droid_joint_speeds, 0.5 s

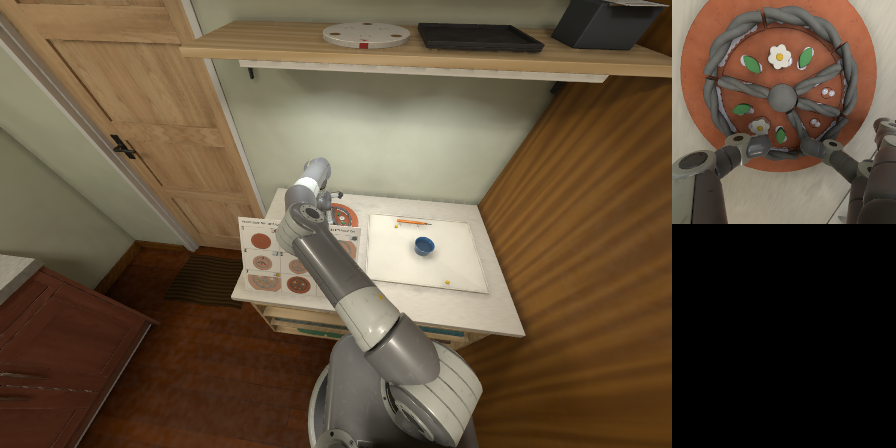R joints -51 77 -58 60 35 87 139, 690 299 894, -5 -1 -100, -97 -25 6, 35, tips 0 -28 159, 30 117 163, 0 30 162, -30 117 163. Torso joints 838. Base. Camera 17 165 1702, 63 6 -77, 10 -100 0

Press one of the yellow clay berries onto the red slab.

[-0.09, -0.11, 0.01, 0.19, -0.13, 0.12, -0.08, 0.55, 0.000, -0.015, 0.028, 0.000, 0.006, -0.005, 0.000, 0.002, 0.025, 0.000, 0.009, -0.007, 0.000, 0.000, 0.000, 0.000]
